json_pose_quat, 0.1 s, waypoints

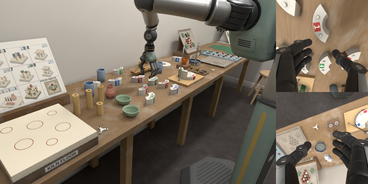R 501 -369 352, 0 0 -100, 0 100 0, 49, tips 0 -35 144, 23 33 146, 0 33 146, -23 33 146. L 500 309 109, 0 0 -100, 93 36 0, 47, tips 0 33 145, 23 -31 146, 0 -31 146, -23 -32 146. Base. Camera -413 1003 536, 74 -51 -44, -55 -84 5
{"right": {"position": [0.501, -0.369, 0.352], "rotation": [0.001, 0.000, -1.000, -0.001], "gripper": 0.049, "thumb": [0.000, -0.035, 0.144], "index": [0.023, 0.033, 0.146], "middle": [0.000, 0.033, 0.146], "ring": [-0.023, 0.033, 0.146]}, "left": {"position": [0.500, 0.309, 0.109], "rotation": [0.001, -0.564, -0.825, -0.001], "gripper": 0.047, "thumb": [0.000, 0.033, 0.145], "index": [0.023, -0.031, 0.146], "middle": [0.000, -0.031, 0.146], "ring": [-0.023, -0.032, 0.146]}, "base": [0.000, 0.000, 0.000]}

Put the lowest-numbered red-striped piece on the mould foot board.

{"right": {"rotation": [0.001, 0.000, -1.000, 0.000], "gripper": 0.050, "thumb": [0.000, -0.035, 0.145], "index": [0.023, 0.032, 0.147], "middle": [0.000, 0.032, 0.147], "ring": [-0.023, 0.032, 0.147]}, "left": {"position": [0.489, 0.325, 0.101], "rotation": [0.003, -0.511, -0.860, -0.001], "middle": [0.000, -0.032, 0.146]}, "base": [0.000, -0.001, 0.000]}
